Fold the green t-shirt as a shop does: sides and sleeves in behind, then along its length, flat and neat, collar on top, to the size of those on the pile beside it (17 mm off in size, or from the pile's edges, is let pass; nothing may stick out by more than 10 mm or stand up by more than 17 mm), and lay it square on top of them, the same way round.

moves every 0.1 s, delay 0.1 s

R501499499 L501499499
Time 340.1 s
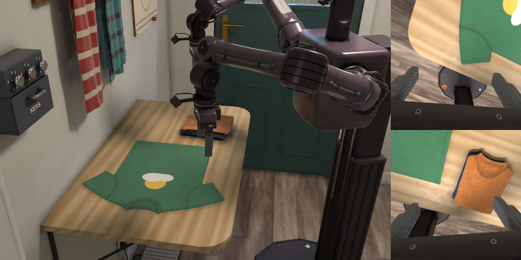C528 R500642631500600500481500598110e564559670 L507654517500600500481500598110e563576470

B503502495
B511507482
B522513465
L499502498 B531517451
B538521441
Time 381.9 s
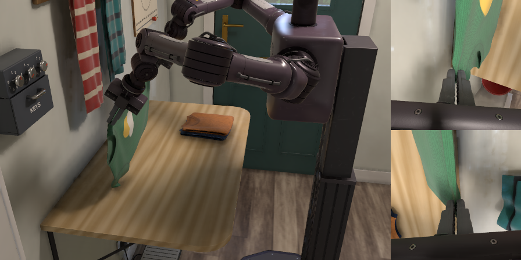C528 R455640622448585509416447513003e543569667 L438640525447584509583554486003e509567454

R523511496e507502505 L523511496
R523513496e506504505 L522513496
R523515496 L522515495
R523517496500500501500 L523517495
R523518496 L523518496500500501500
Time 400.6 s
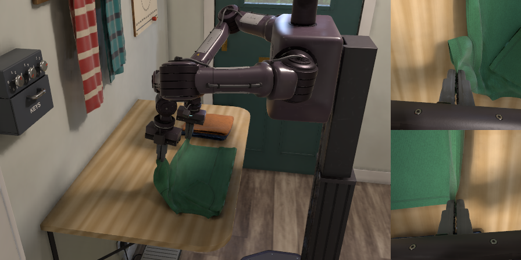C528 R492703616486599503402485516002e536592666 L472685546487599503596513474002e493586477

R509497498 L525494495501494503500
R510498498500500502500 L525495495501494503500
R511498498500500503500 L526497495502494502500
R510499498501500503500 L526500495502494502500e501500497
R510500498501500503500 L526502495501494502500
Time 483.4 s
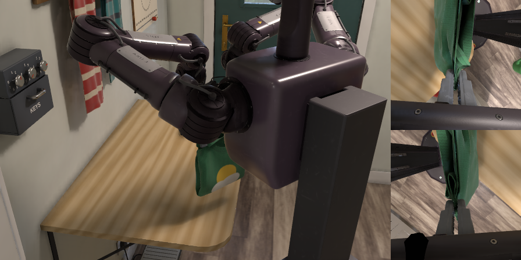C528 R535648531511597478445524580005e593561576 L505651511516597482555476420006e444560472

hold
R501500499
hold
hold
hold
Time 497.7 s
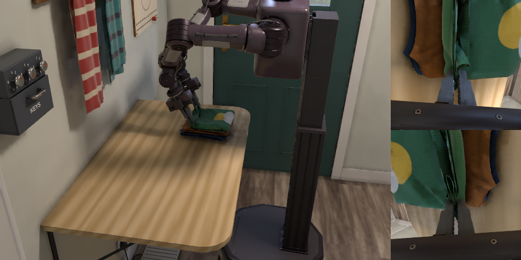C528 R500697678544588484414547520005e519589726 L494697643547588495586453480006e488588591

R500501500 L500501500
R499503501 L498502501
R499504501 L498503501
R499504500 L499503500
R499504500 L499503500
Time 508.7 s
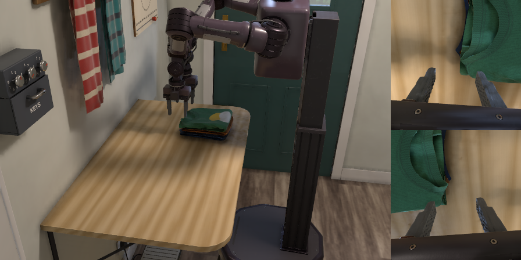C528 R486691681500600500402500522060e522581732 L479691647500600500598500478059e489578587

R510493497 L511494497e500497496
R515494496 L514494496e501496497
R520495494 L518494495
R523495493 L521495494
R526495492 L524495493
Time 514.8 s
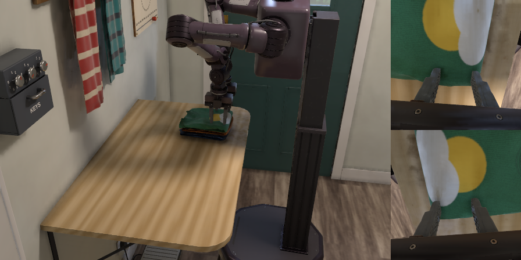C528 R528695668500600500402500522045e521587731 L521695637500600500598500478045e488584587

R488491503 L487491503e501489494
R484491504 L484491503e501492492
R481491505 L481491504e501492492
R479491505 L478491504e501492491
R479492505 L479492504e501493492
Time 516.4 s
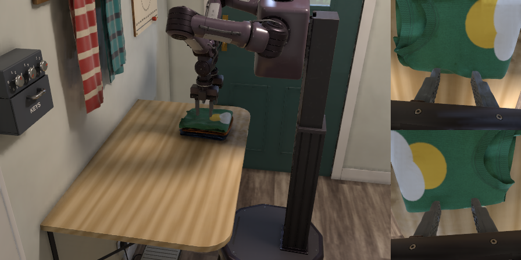C528 R514689672500600500402500522045e524581734 L507689640500600500598500478045e489577583

R507512505 L495512499
R506513506 L495513499
R505512505e500505501 L496512500
R504511504 L497511500
R504511502 L499511499
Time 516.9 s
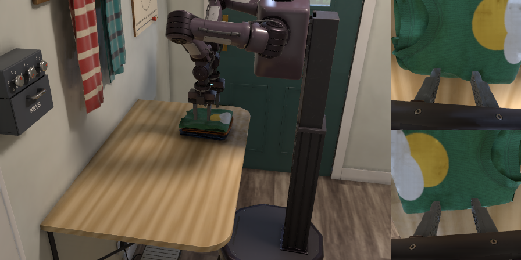C528 R516694674500600500403500522045e524584735 L505694640500600500598500478045e488581584

R502511500 L500511499
R502511500 L500511500
R501510500 L501510500
R501508500 L501508500e499510498
R501505500 L501505499e499510494
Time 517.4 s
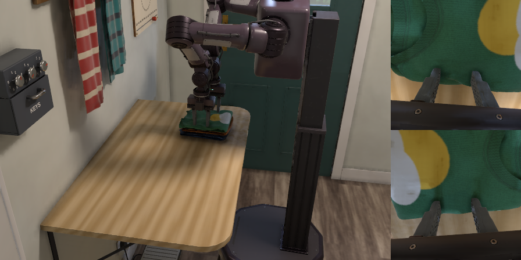C528 R517701675500600500402500522045e523589734 L504701640500600500598500478045e488586584

R501503499 L501503499e500509495
R501502499e499501499 L501503499
R501501500 L501502499500500500500e500504500
hold
hold
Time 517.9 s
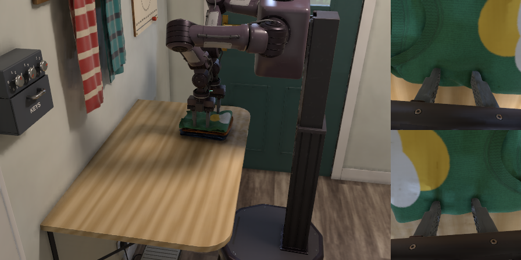C528 R517703675500600500402500522045e523590734 L504702640500600500598500478045e488588583

R501498500 L501500499
R501494500 L501495499
R501489500 L501490499
R501486499e501488501 L501486500
R501486499 L501486500
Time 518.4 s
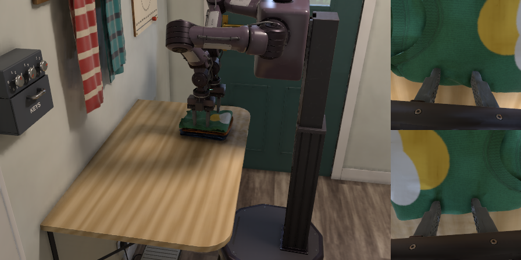C528 R517699675500600500402500522045e524586735 L504699640500600500598500478045e488586582

R502488500500500500495 L503489500500500500495
R506492499 L509493501
R511495498500500500490 L515495503500500500490
R518497497 L525496506
R523497497500500500495 L533497507500500500495
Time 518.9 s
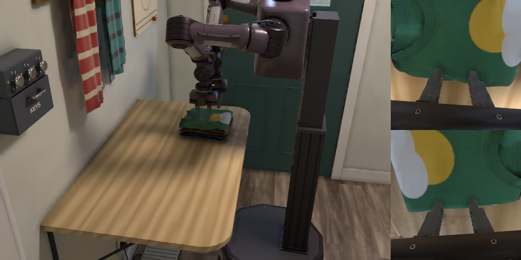C528 R519694674500600500402500522035e524584736 L507695641500600500598500478035e488584583

R526497496 L537497507
R525498496500500500495 L536498508500500500494
R519499497 L527499506
R514500497 L519500504e502501516
R507503498e498500497 L509503501e501501509
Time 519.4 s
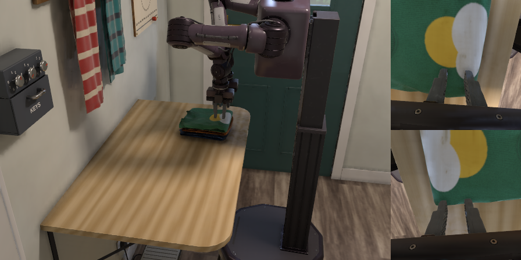C528 R532693673500600500403500522025e524586735 L526694646500600500598500478024e488588595

R502506499 L503506499
R501511499 L501511499
R501515500 L501515499
R501514500 L501514499
R501512500 L501512500
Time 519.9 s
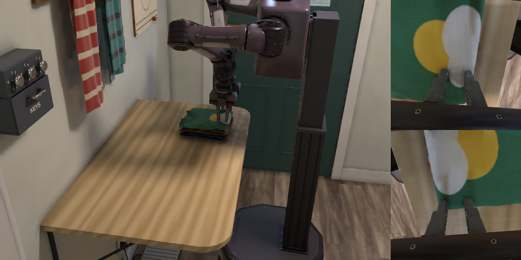C528 R533699673501600500402501522025e523590734 L527699646500600500598500478024e488592597

R501508499 L501509500
R501505499 L501506499
R501504499 L501504499
R501504499 L501504499
hold
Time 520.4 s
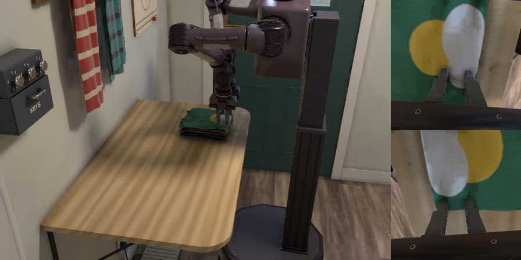C528 R533702673500600500402500522025e522592733 L527702646500600500598500478024e488594597

R501503500 L501504500
hold
L501504499
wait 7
R501500500 L501501499
R501497500 L501498499
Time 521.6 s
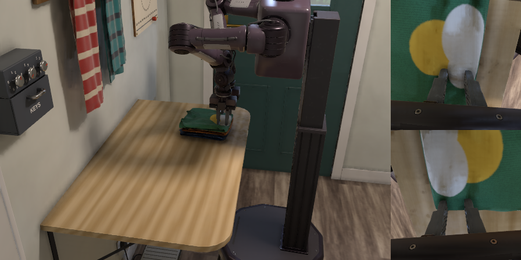C528 R533702673500600500402500522025e523592734 L527702646500600500598500478024e488594597

R501492499 L501494500
R501488499 L501489499
R501487500 L501487499
R502488499 L501488499
R500491494 L500491496
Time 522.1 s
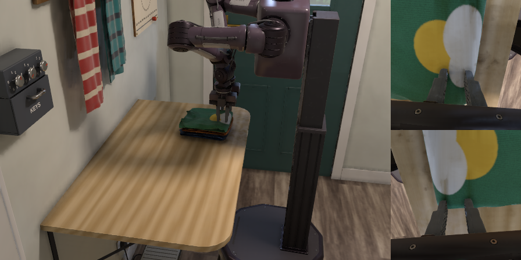C528 R533697673500600500402500522025e523588735 L527697646500600500598500478024e488591596

R499493490 L499493491
R498495486e492496487 L498495487e500492489
R497497483 L497497484
R498499482 L497499483
R499502483 L497502483
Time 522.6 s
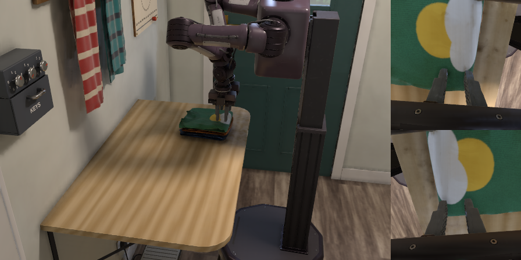C528 R532694665501600500402501522025e519588727 L526695639500600500598500478024e487587588

R498504485 L497504486
R499505489 L499505490
R500507494 L500507495
R501508499 L501508498
R501509501500500501500 L501509500
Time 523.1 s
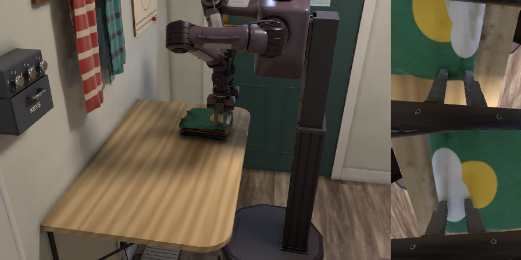C528 R531698660501600500402501522025e517591722 L524698634500600500598500478024e487589584

R501509501 L501509501
R501508500 L501508500
R501507500 L501507500
R501506500 L501506500
R501504500 L501505500
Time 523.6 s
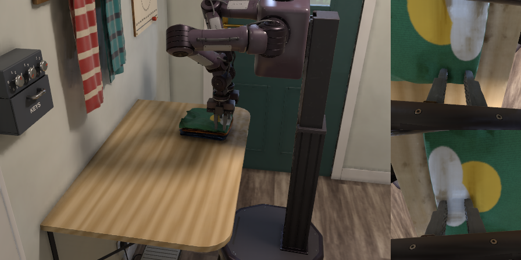C528 R531702660500600500402500522025e517594721 L524702634500600500598500478024e487592584

R501504500 L501504499
L501504499
R501503500
hold
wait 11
R501499500 L501500500
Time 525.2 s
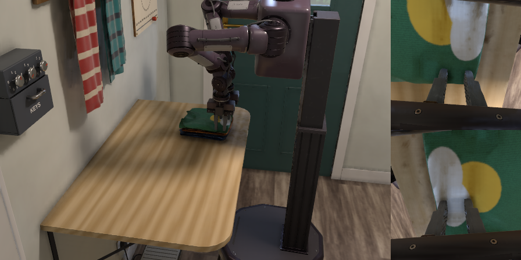C528 R531702660500600500402500522025e517594721 L524702634500600500598500478024e487592584

R502495500 L501495499
R502492500 L501492499
R501489500e501490501 L502490500e500491501
R501488500 L502489500
R501489500 L501489500
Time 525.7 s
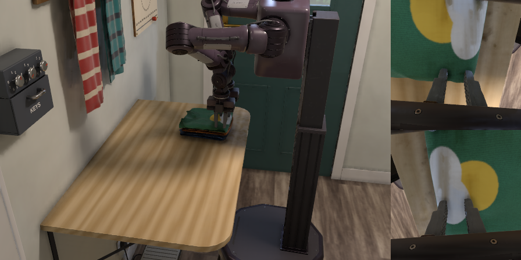C528 R531698660500600500402500522025e517591722 L524698634500600500598500478024e487589584

R500489501 L500489500
R499489502 L498489501
R498489505 L496489501
R496489507 L495489501
R494489510 L493489502
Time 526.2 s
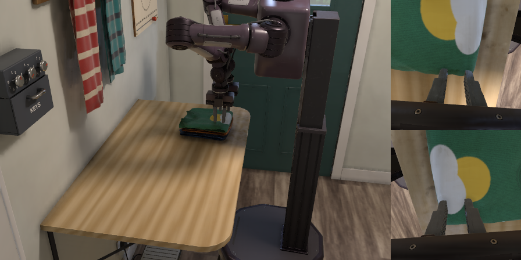C528 R529692662500600500402500522025e519586725 L522692634500600500598500478024e488584582

R494489512 L492489502
R492489513 L490488502
R490489514 L489488502
R490488515 L487489502
R491489515 L488489502
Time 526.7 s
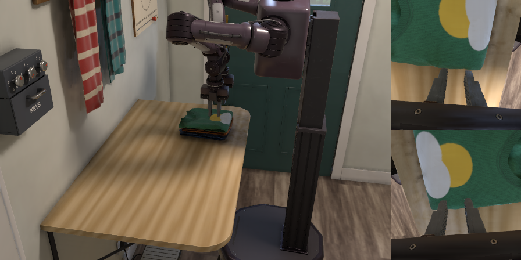C528 R524686669500600500402500522025e523582732 L517686635500600500598500478024e489580578

R495493509 L493493502
R499497503
hold
hold
hold
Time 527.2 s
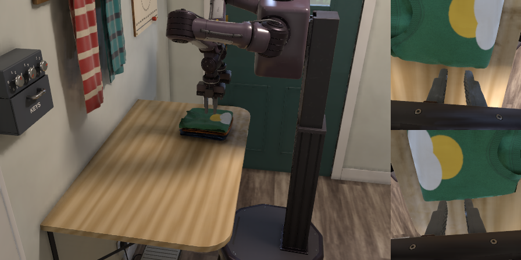C528 R522683672500600500402500522025e526579737 L514684636500600500598500478024e489578577

hold
R501501500
R500501500
hold
hold
hold
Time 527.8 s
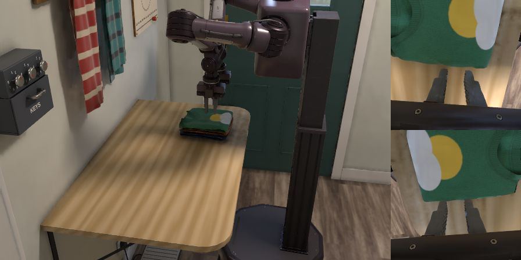C528 R522684672500600500402500522025e526579737 L514684636500600500598500478024e489578577

R510506495e496502494 L511506503e499503511
R517513491 L520513507
R518515491 L521514507
R516514492 L519514507
R513513493 L515514505
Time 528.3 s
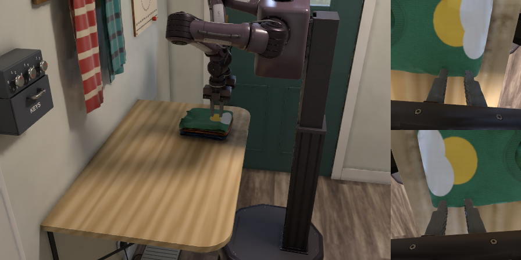C528 R529690669500600500402500522025e522584732 L522690639500600500598500478024e488583586

R509513495 L511513502
R506514497 L507513500
R504513499 L504513500
R503513500 L503513500
R502512500 L502512499
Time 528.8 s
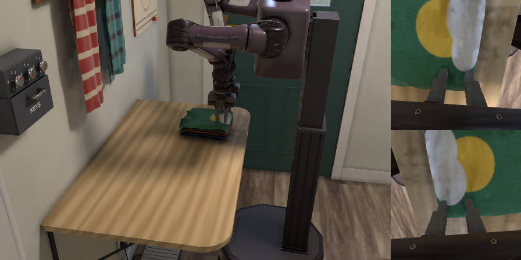C528 R532698668500600500402500522025e520590729 L525698640500600500598500478024e487590590

R502511499 L502511499
R502509499 L501509500
R502507500 L502507499e499501503
R501505500 L501505499e500500502
R501505500 L501505500
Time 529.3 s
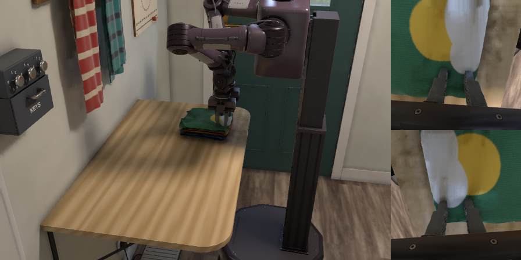C528 R532702667500600500402500522025e520593729 L526702640500600500598500478024e487592591

R502505500 L501506499
R501506500 L501506499
L501506499
hold
hold
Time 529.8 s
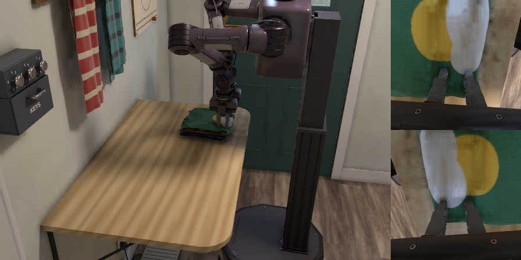C528 R533703667500600500402500522025e520594729 L527703639500600500597500478024e488593591

R497504501 L496505500
hold
hold
L498505500
hold
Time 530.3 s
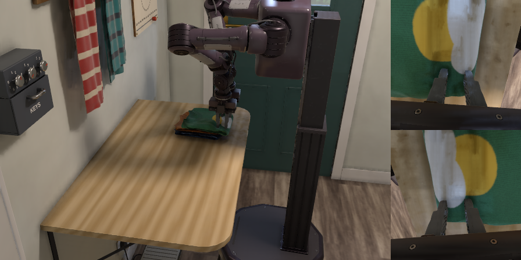C528 R533703667499600500402500522024e520594729 L526703640500600500598500478024e487593591

hold
hold
hold
hold
hold
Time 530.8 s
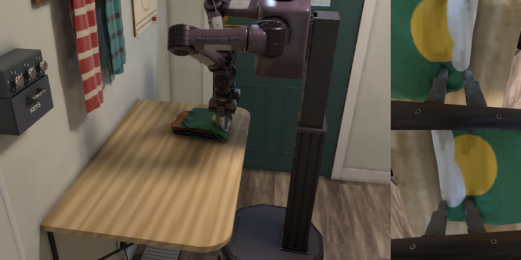C528 R532703667499600500402499522025e520594728 L526704639500600500598500478024e487593591

hold
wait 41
R501503500 L499500500
R501501500 L499499500
R501500500 L500498500
R501498500e499495500 L500496500
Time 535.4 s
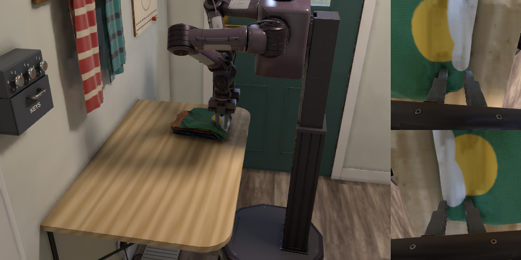C528 R532703667499600500402499522025e520594728 L526703640500600500598500478024e487593591

R501496500 L500495500
R501495500 L501494500
R501494500 L501493500
R501493500 L501493500
R501491500 L502492499
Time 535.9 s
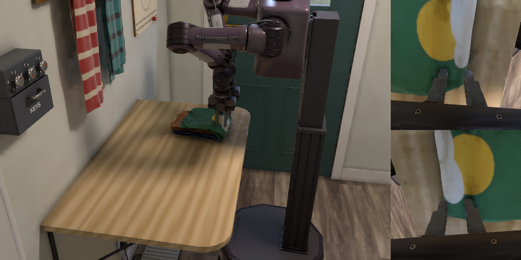C528 R532700667500600500403500522025e520591729 L526700640500600500598500478024e487591591

R501490500 L501491499
R501490499 L501490500
R501490499 L501490500
R500490500 L499489499
R498489502 L497489498
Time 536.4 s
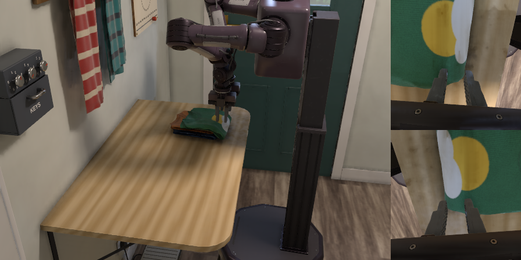C528 R532694668500600500402500522025e521587730 L525694639500600500598500478024e487587589

R494488503 L493489498
R491488504 L490488497
R489488506 L487487495
R487487507 L485487494
R486486507 L483486494e503485482
